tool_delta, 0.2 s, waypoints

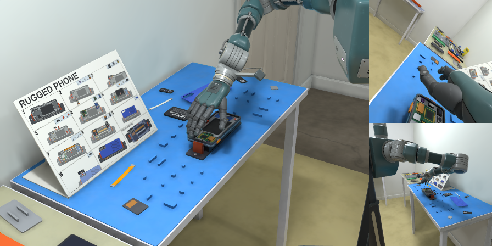R 53 731 1216, -13 98 -18, -57 -22 -79, 33, tips 69 85 86, 22 134 106, 4 132 118, -19 111 120, -34 81 105. Base. Camera 799, -2 50 86, 100 3 0

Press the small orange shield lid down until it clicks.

R500500500500500500493t491516488i504504496m500516489r501528483l494537485 B500500500
